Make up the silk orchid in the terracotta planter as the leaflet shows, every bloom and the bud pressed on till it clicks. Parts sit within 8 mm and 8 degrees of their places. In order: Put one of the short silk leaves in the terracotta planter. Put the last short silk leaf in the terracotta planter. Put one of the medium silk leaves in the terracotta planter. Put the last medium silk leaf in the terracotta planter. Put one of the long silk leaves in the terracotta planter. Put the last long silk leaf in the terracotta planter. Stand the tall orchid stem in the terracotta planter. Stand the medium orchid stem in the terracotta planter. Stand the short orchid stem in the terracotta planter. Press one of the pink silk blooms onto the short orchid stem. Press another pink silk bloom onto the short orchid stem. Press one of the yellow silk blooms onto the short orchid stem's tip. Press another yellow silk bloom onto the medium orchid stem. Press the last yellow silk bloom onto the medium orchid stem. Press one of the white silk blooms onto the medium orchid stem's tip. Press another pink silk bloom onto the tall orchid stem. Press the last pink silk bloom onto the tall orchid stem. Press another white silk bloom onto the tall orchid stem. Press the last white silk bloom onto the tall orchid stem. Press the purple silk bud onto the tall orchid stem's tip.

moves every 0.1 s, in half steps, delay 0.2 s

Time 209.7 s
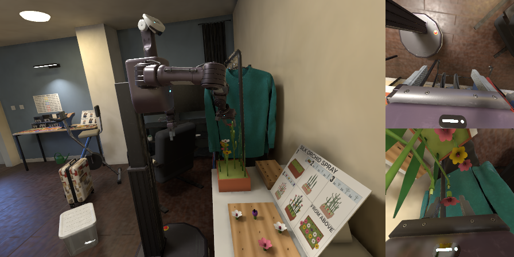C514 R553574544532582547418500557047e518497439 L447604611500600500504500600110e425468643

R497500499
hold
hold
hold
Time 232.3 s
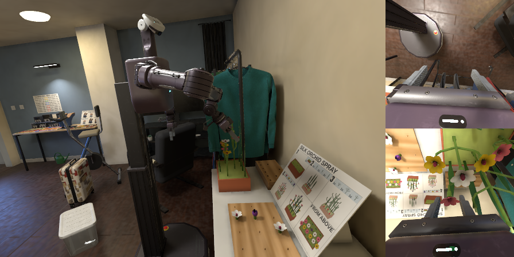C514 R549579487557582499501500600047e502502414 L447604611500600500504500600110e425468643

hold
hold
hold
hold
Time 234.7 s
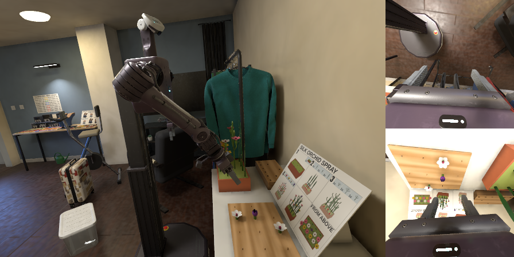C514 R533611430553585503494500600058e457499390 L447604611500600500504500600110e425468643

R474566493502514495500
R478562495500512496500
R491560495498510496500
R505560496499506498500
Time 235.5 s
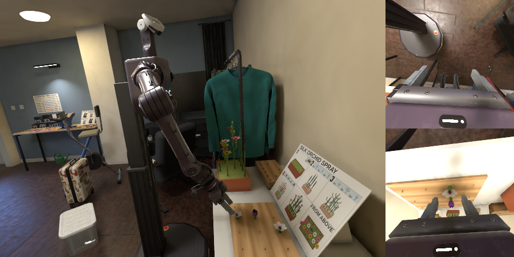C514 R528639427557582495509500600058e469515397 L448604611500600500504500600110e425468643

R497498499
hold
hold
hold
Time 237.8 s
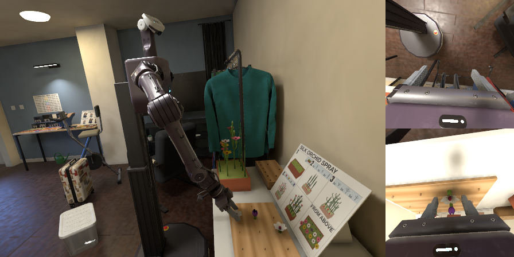C514 R534646427557582494510500600058e473521401 L448604611500600500504500600110e425468643

hold
R500498500500500500460
R499498498500500500460
R497498499499500498460
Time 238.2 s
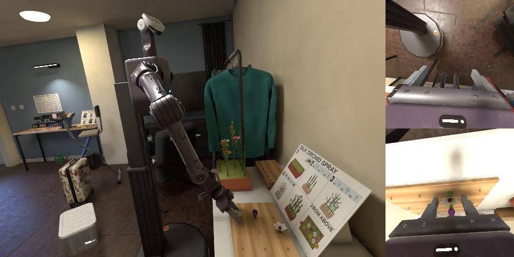C514 R534647427557582494510500600058e474521402 L447604611500600500504500600110e425468643

hold
hold
R500500500500500500460
R500500500500500500490
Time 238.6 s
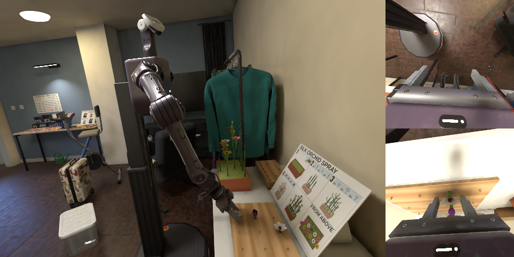C514 R534647427557582494510500600047e474521402 L447604611500600500504500600110e425468643

R498498501500500500490
R497498499500500500490
hold
hold
hold
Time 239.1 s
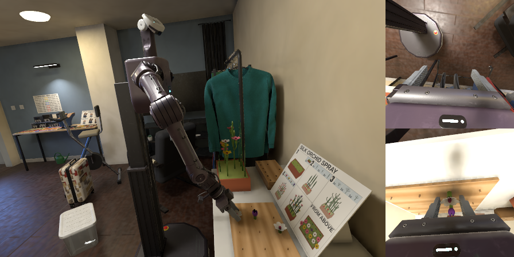C514 R534647427557582494510500600047e474521402 L447604611500600500504500600110e425468643

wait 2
R501484502
R500466504500498500500
R503450514500494500500
R505436524500490500500
R509422538500486500500e487454477
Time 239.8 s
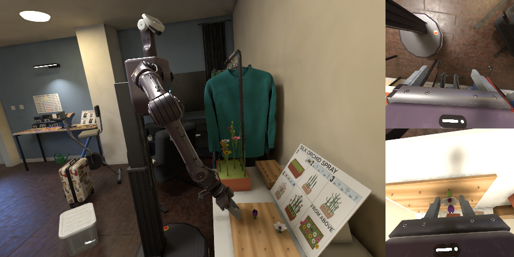C514 R534642428557582495509500600047e472517399 L448604611500600500504500600110e425468643

R511412546501482502500e484448477
R513408549501480502500e479452479
R514406551500480500500e476458483
R514408551500478500500e480460485
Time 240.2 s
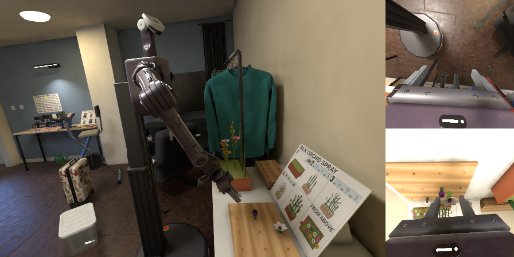C514 R536624436557582502497500600047e468506393 L447604611500600500504500600110e425468643

R516410552501478502500
R519410553501476502500
R520410555499476503500
R523414556499476503500
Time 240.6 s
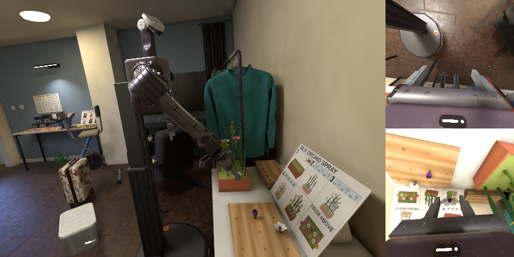C514 R541601450555583513477500597047e464498391 L447604611500600500504500600110e425468643

R525414557500476504500
R523414558498476505500
R523416560497478504500
R520422568499480503500e557480517
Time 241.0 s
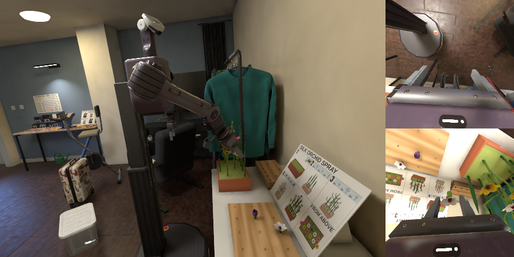C514 R546584460550584521462500592047e468495391 L447604611500600500504500600110e425468643

R515428577501480502500
R512436583500480500500
R507442588500478500500
R505446593502478499490
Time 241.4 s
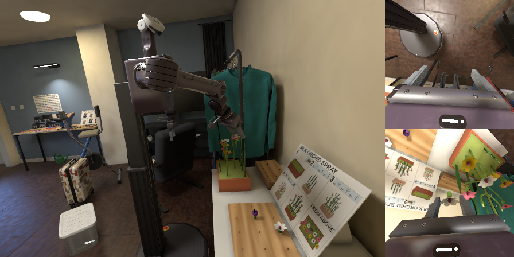C514 R550567476545585528447500585046e481491396 L448604611500600500504500600110e425468643

R502452597503478496490
R501458598503478496490e566484548
R500462600502478499500e568480558
R499472603504478498500e565488562
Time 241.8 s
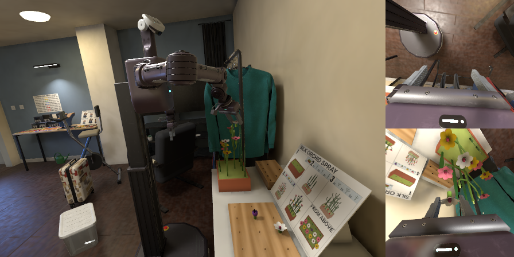C514 R551556498541584536434500575045e496488406 L448604611500600500504500600110e425468643

R498486601503478496500e560496564
R496504589503480496500e548506559
R497520572503484496500
R496540546504488498500
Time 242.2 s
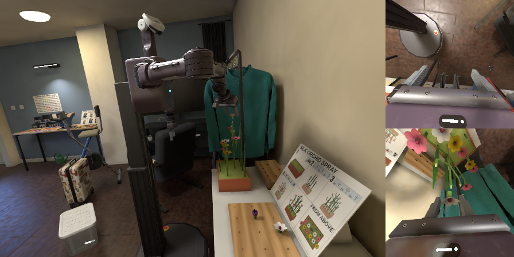C514 R551552523535583544421500561045e509487420 L448604611500600500504500600110e425468643

R496550524
R497544508502498499500
R497530499
R496514497
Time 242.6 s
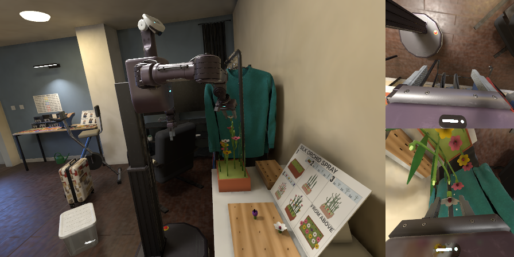C514 R551562530532582547418500557045e512493425 L447604611500600500504500600110e425468643

hold
R499498498
hold
hold
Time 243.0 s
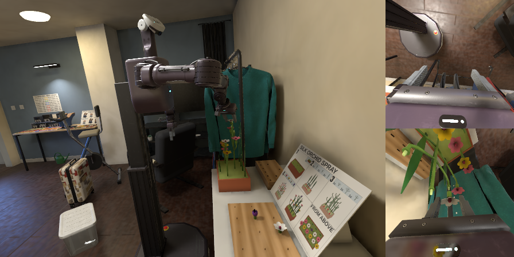C514 R551564530533582547418500557045e512494425 L447604611500600500504500600110e425468643

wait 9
R496498497
hold
R498498496
hold
hold
hold
hold
hold
R497502499
R497504499
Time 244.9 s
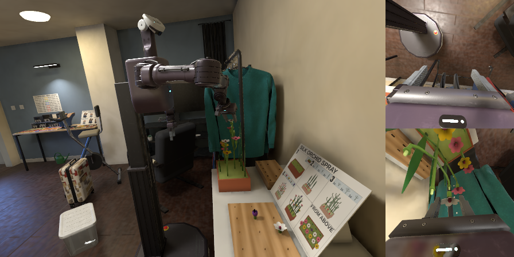C514 R551564530533582547418500557045e512494425 L447604611500600500504500600110e425468643

R497504499
R497504499
R496504497
R496504497
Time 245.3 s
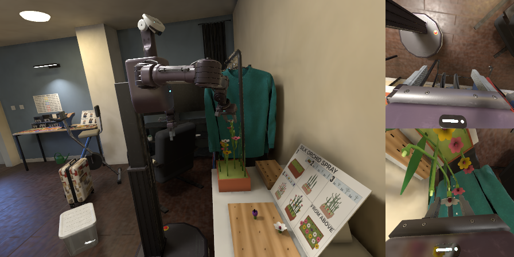C514 R551565530533582547418500557045e512494425 L447604611500600500504500600110e425468643

R498504496
R498504496
R496506497
hold
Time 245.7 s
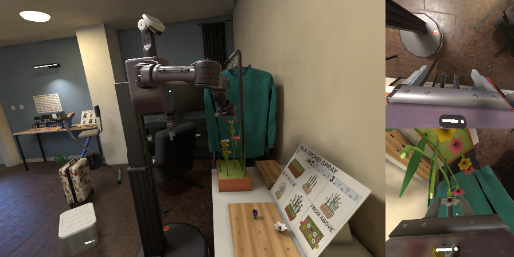C514 R551566530533582547418500557045e512495425 L447604611500600500504500600110e425468643

R497502499
hold
hold
hold
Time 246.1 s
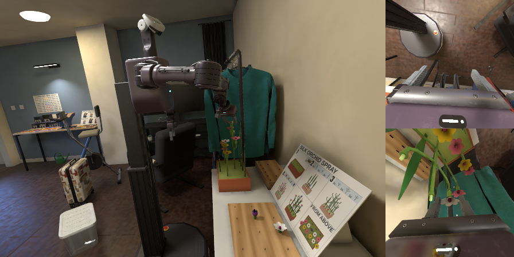C514 R551567530533582547418500557045e512496425 L447604611500600500504500600110e425468643

R499504498
R498512501
R499516503
R499518503e505502511
R497522499
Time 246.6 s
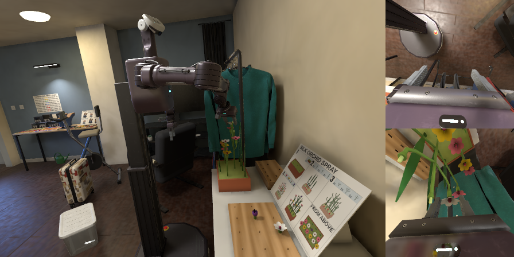C514 R552568531533581548418500557045e512497426 L447604611500600500504500600110e425468643

R498524496
R499524494
R497522490
R495512485
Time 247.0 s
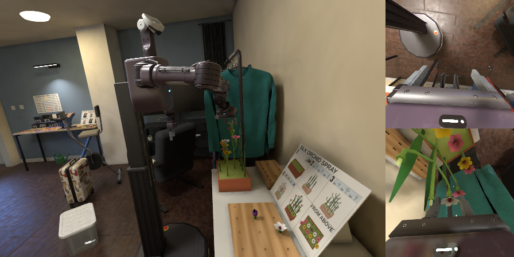C514 R552569533534581548418500557045e513496427 L447604611500600500504500600110e426468643

R494504483
R495496485
R496490491
R496490495
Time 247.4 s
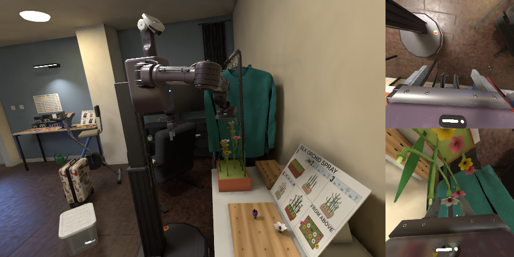C514 R552568530533581548418500557045e512496426 L448604611500600500504500600110e425468643

hold
hold
R496498497498500501500
R498498496
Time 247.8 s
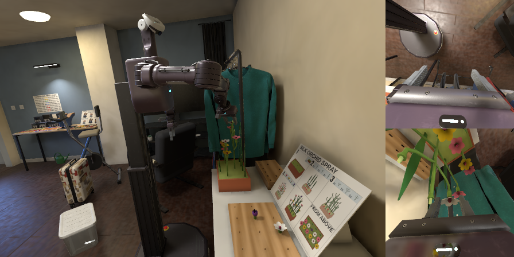C514 R552567531533582548418500557045e512495425 L447604611500600500504500600110e425468643

hold
R498498496498500501500
hold
hold
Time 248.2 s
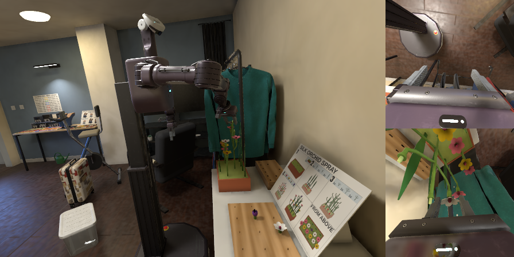C514 R552567530533582548418500557045e512495426 L448604611500600500504500600110e425468643

R496502497
R496506497
R498508496
R498504496500500500510
hold
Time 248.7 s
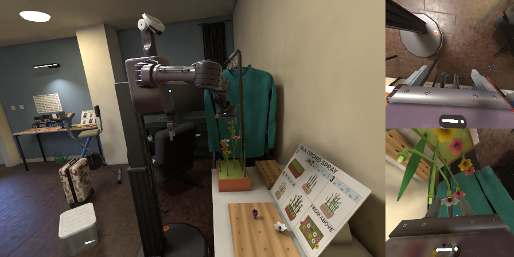C514 R552568531533582547418500557045e512496426 L447604611500600500504500600110e425468643

hold
hold
hold
hold
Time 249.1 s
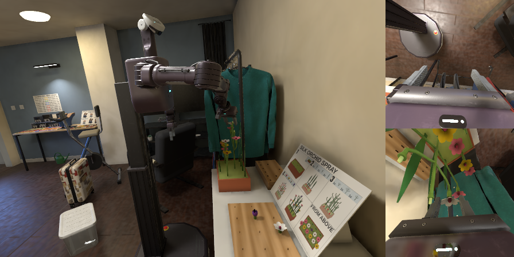C514 R552568530533582547418500557055e512496426 L447604611500600500504500600110e425468643

hold
hold
hold
R490482489
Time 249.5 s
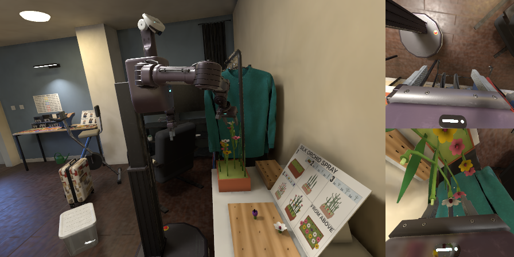C514 R552568530532582547418500557055e512496426 L448604611500600500504500600110e425468643

R483464475
R477448458500502500500
R476442441500506500500e467468451
R484452421500510500500e455468440
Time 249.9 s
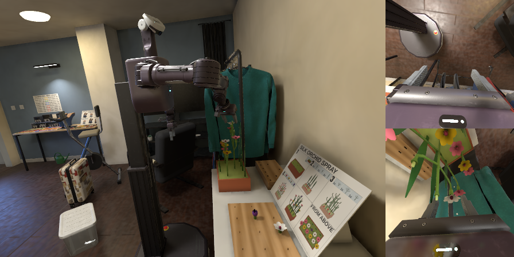C514 R549561525533582547418500557055e509493420 L448604611500600500504500600110e425468643

R494472405500514500503e441484433
R505494395500518500500e434496432
R516514395500522500500e434502441
R522528398500522500500
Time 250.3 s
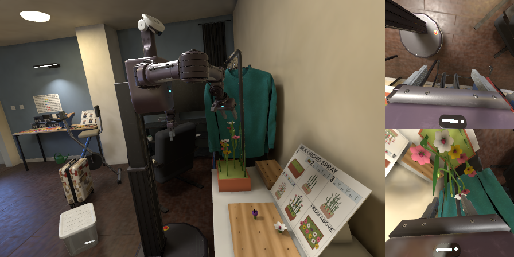C514 R549555503539582542426500567055e496488406 L447604611500600500504500600110e425468643

R523538400500522500500
R524546404500524500500
R525550405500524500500
R524552408500524500500
